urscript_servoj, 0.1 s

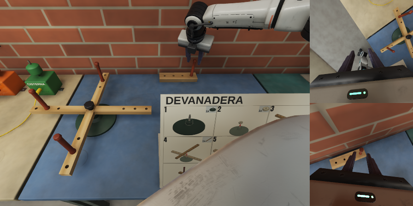R joints 112 59 -123 85 -108 75 -92, 562 -521 135, 26 -43 -87, -86 -51 0, 42. L joints 131 62 -96 101 -64 115 -103, 380 330 345, 0 0 -100, 53 -85 0, 54. Torso joints 375. Base. Head -31 48. Camera 137 -41 502, 57 -34 -74, -52 -86 0
servoj([1.9617, 1.0357, -2.1384, 1.4845, -1.8872, 1.3069, -1.6102]) # right
rq_move(172) # right
servoj([2.2855, 1.0740, -1.6715, 1.7610, -1.1126, 2.0112, -1.8056]) # left
rq_move(147) # left
set_torso([0.375])
set_base([0.000, 0.000, 0.0000])
set_head([-0.5419, 0.8393])

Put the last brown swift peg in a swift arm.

servoj([1.9377, 1.0284, -2.1400, 1.4631, -1.8912, 1.2825, -1.6115]) # right
servoj([2.2849, 1.0725, -1.6718, 1.7598, -1.1129, 2.0110, -1.8056]) # left
set_base([0.000, 0.000, 0.0002])
